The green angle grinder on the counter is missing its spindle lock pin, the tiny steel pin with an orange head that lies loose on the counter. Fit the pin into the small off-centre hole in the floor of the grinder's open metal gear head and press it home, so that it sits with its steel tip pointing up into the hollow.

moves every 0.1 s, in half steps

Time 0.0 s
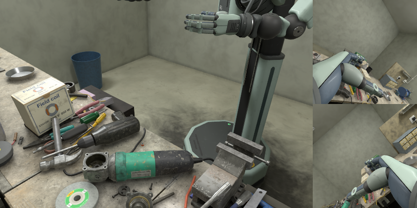C532 R462536538521493402402493480081t513490603i518589604m503590605r489590602e527521630 L529538426417493556556504583081t513510603i518411604m503411605r489410602e628501427

R501498502 L501498502
R501502502 L501502502
R503514501e499516498 L503514501e499516498
R504530502e500532500 L504530502e500532500
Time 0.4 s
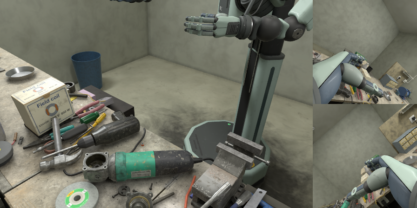C532 R462538538521493402402494480081t513490603i518589604m503590605r489590602e527522630 L528540426417493556556504583081t513510603i518411604m503411605r489410602e628502427

R501542502e499544498 L502542503e499544498
R501550502e496548498 L501550502e497550492
R503546501e496546498 L501546502e497548492
R503536501e499538498 L503536501e499540498
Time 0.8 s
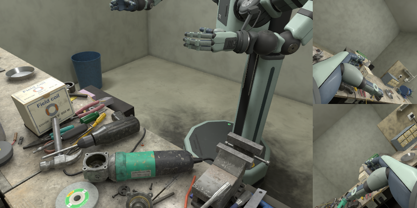C532 R462548538521493402402493480081t513490603i518589604m503590605r489590602e526532630 L528551426417493556556504583081t513510603i518411604m503411605r489410602e628512426

R504534502e500538500 L504534502e498536501
R502536503e500540500 L504536502e498538501
R502540503e499542498 L501538502e500542500
R501538502e499540498 L501538502e500542500
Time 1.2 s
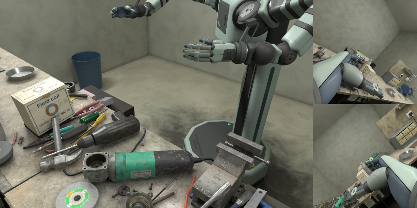C532 R462557538521493402402493480081t513490603i518589604m503590605r489590602e526540630 L528559426417493556556504583081t513510603i518411604m503411605r489410602e628520426

R503538501e499540498 L501538502e500540500
R501536502e500540500 L503536501e498538501
R501530502e500538500 L503530501e501534504
R501516502e503526501 L502518503e502522506
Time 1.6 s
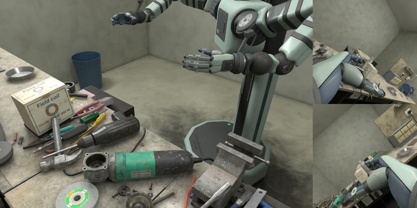C532 R462564538521493402402494480081t513490603i518589604m503590605r489590602e527548630 L528566426417493556556504583081t513510603i518411604m503411605r489410602e628529427

R504504502e500510500 L502504503
hold
hold
hold
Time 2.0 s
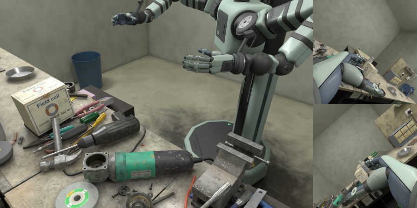C532 R462564538521493402402493480081t513490603i518589604m503590605r489590602e527549630 L529566426417493556556504583081t513510603i518411604m503411605r489410602e628529427

hold
Le510510500
Le531528506
L503498501e543540509
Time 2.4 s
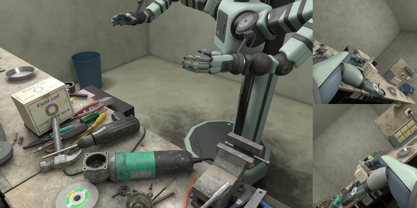C532 R462564538521493402402493480081t513490603i518589604m503590605r489590602e527549630 L528567426417493556556504583081t513510603i518411604m503411605r489410602e632532428

Le543546509
R501498502 Le541548510
Le538552510
L503498501e538554513
